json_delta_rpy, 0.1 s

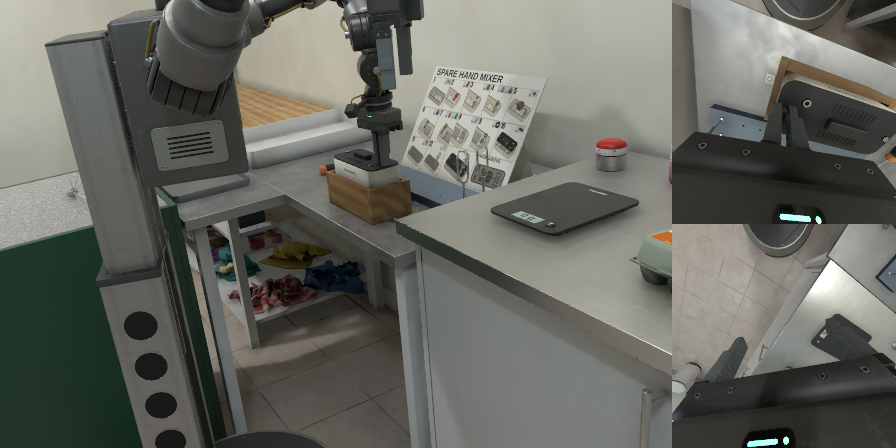R 380 -259 400, 0 0 -100, 46 89 0, 110. L 435 174 140, 0 -1 -100, -40 92 0, 8. Base. Camera 133 -1268 568, 11 93 -36, 98 -17 -12

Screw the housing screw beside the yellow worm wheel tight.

{"left": {"rotation": {"roll": 0.0, "pitch": -0.2, "yaw": -1.3}, "grip": 0.00}}
